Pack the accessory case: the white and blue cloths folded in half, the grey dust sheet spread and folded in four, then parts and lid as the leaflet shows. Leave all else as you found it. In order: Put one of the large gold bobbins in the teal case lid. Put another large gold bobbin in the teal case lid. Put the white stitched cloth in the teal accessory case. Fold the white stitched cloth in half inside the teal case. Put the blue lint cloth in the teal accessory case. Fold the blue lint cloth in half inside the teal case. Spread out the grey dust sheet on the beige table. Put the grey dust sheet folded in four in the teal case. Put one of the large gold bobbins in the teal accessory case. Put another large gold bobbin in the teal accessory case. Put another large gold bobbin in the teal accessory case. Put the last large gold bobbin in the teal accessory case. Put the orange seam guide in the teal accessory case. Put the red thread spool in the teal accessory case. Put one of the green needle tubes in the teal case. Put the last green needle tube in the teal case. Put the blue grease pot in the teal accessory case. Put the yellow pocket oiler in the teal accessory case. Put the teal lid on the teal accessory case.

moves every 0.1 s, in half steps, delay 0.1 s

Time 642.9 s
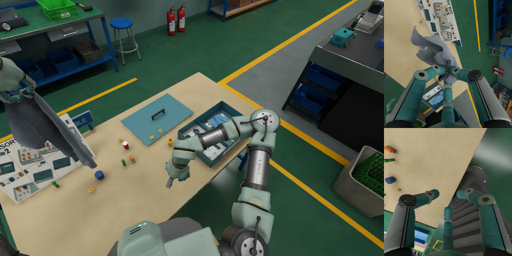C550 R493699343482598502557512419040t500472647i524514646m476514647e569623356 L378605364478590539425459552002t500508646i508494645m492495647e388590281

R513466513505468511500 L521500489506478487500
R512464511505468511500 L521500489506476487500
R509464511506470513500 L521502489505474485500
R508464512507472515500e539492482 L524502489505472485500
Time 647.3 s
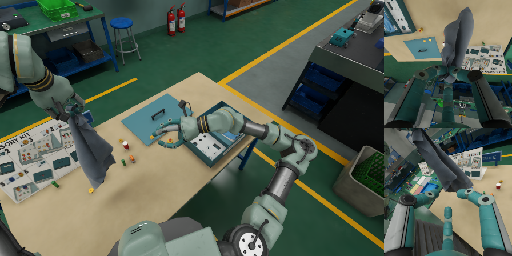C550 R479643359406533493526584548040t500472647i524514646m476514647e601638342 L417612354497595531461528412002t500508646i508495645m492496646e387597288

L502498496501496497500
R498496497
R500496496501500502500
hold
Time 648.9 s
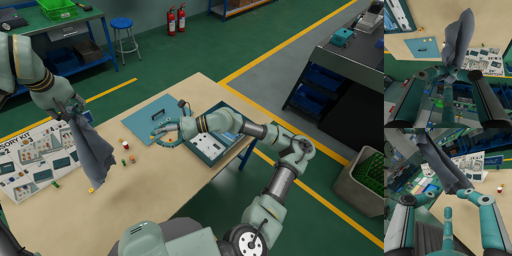C550 R478643358405530493523584549040t500472647i524514646m476514647e600639343 L417612354498595531464529411002t500508646i508495645m492496646e387597288

hold
hold
hold
hold
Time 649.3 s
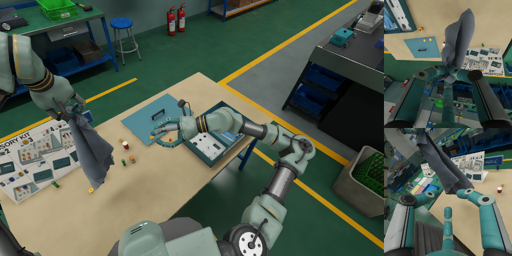C550 R478642359405530493523584549040t500472647i524514646m476514647e600639343 L417612354498595531464529411002t500508646i508495645m492496646e387597288

hold
hold
hold
hold
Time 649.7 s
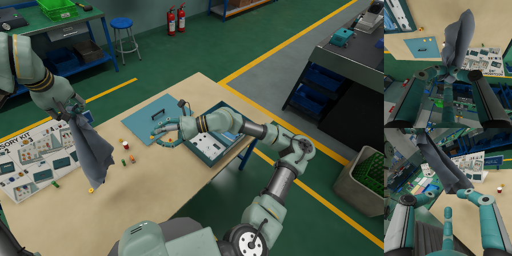C550 R478642358405530493523584549040t500472647i524514646m476514647e600639343 L417612354498595531464529411002t500508646i508495645m492496646e387597288

hold
hold
hold
hold
hold
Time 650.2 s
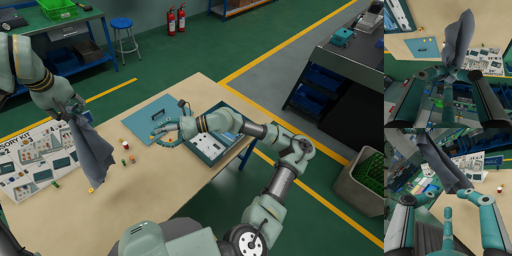C550 R478642358405530493523584549040t500472647i524514646m476514647e600639343 L417612354498595531464529411002t500508646i508495645m492496646e387597288

hold
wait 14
R498500497
R498504497
R494516494500502500500
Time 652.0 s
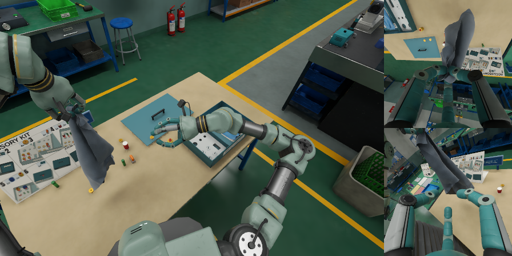C550 R478643359405530493523584549040t500472647i524514646m476514647e600639343 L417612354498595531464529411002t500508646i508495645m492496646e387597288

R491532494500506500500
R484552494500510500500
R481570493500512500500e492508505
R476582492501512502500e491506508
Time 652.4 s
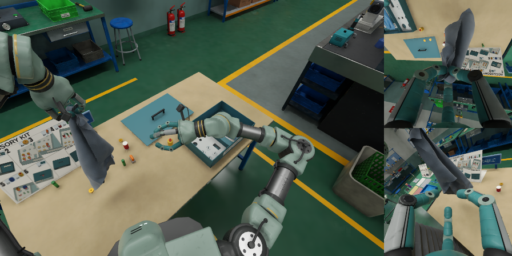C550 R477649358405530496525584548040t500472647i524514646m476514647e600640343 L417612354498595531464529411002t500508646i508495645m492496646e387597288

R476588492501514502500e488500510
R477582491501512502500
R481572489500510500500
R480568487500510500500e481558515 Le503502505
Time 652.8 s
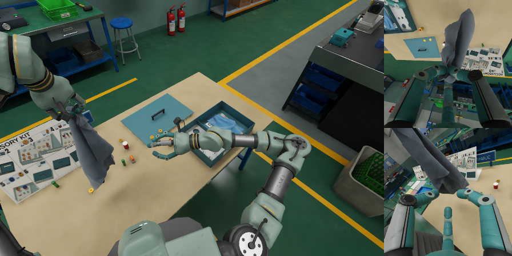C550 R473663358404529503527584547040t500472647i524514646m476514647e599641344 L417612354498595531464529411002t500508646i508495645m492496646e387597288

R476574489500512500500
R471578492501514502500
R466576495501514502500
R461572499501514502500
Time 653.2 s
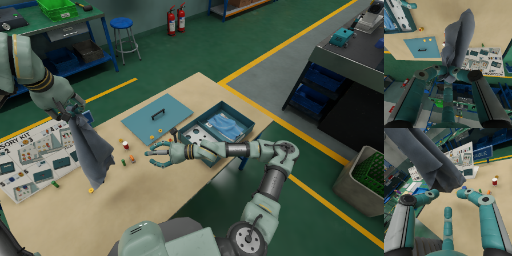C550 R469676357405529509530584545040t500472647i524514646m476514647e596653346 L417612354498595531464529411002t500508646i508495645m492496646e387597288

R454566499501514502500
R450564499501514502500e443616496
R447562498501514502500e439622487
R448562500501514502500e436626477
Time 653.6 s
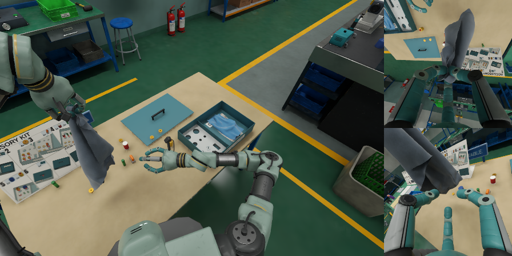C550 R461688358406529516533584543040t500472647i524514646m476514647e588672347 L417612354498595531464529411002t500508646i508495645m492496646e387597288

R448560500501514502500e435622468
R448560500501514502500e435618461
R450560499501512502500e431614451
R452556500501512502500e435606447
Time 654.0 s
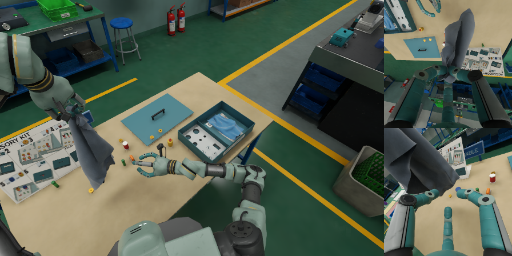C550 R452698359407528523535584540040t500472647i524514646m476514647e578692343 L417612354498595531464529411002t500508646i508495645m492496646e387597288

R460548500500510500500e440594443
R468534499500508500500e449576447
R483520499e466550462
R492510498
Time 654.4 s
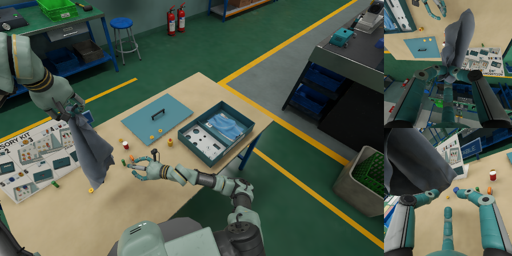C550 R446706359408528528537585538040t500472647i524514646m476514647e568709334 L417612354498595531464529411002t500508646i508495645m492496646e387597288

hold
hold
hold
hold
hold
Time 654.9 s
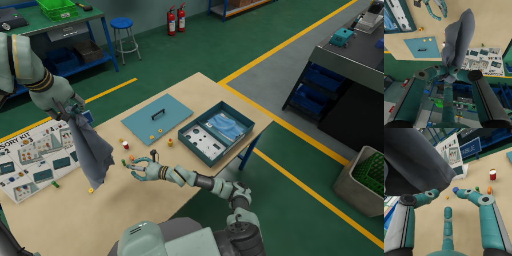C550 R445707359408527529537585538040t500472647i524514646m476514647e565712331 L417612354498595531464529411002t500508646i508495645m492496646e387597288

hold
R503496498
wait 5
L502498496500498500500
hold
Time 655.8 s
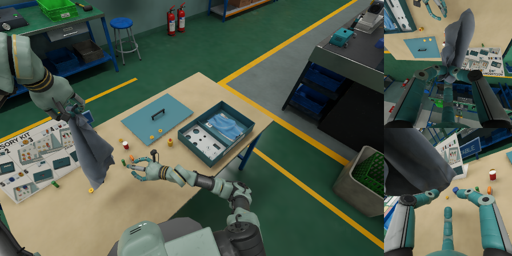C550 R445707359408527529537585538040t500472647i524514646m476514647e566712331 L417612354498595531464529411002t500508646i508495645m492496646e387597288

R502498496501500502500 L503496498500496500500
R504500495e500512488 L503494501500496500500
R507502493e500516481 L503494501500494500500
R509502492499500503500e502518480 L506492501500490500500
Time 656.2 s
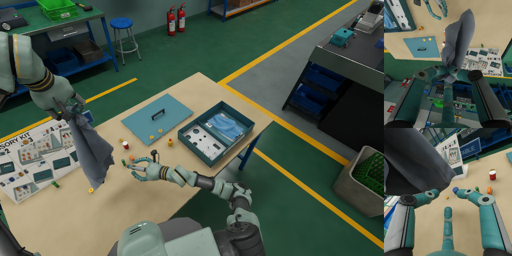C550 R446708359408527529537585539040t500472647i524514646m476514647e566712330 L417612354498595531466529410002t500508646i508495645m492496646e387597288

R512502490 L506492501502488499500
R512502490500500504500 L507492503502486499500
R514502489 L508492505502486499500
R514502489502500503500e510512479 L508490505499484498500
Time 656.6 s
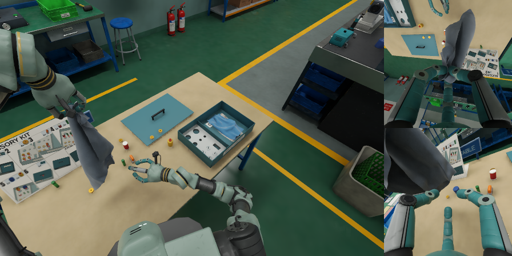C550 R447708358408525529535585538040t500472647i524514646m476514647e567715327 L418611355496595532472529409002t500508646i508495645m492496646e388596289

R514502489502500503500e508514476 L508490505499484498500
R515504486502498503500e509518473 L508488505501484497500
R515504486500498504500e510516475 L508490505502484499500
R515504486500498504500e510516475 L508490505502484499500
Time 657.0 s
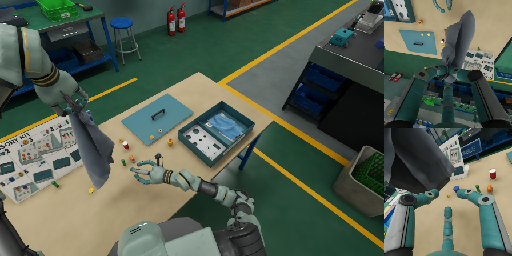C550 R450709356407523528534585539040t500472647i524514646m476514647e569717323 L419610356494595531481529406001t500508646i508495645m492496646e391594290

R514504489500500504500e510514475 L508490505500484500500
R514502489502500503500e509512477 L506490506500484500500
R514504489502500503500 L506490506500484500500
R513504487502500503500 L506490506502482499500
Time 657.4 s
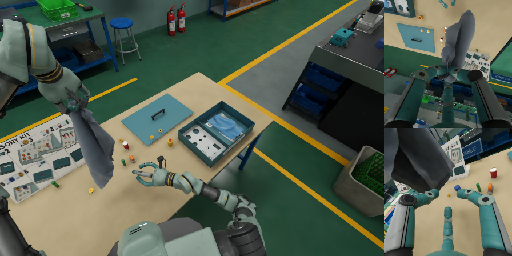C550 R452710354406521528532586540040t500472647i524514646m476514647e570720318 L420608357492595530490529405001t500508646i508495645m492496646e394593291

R511504488500500504500 L508490505502482499500
R510504486e506510480 L508490505501484497500
R506502487500498504500e500512478 L508490505501484497500
R503504486e497514476 L508490505502484499500
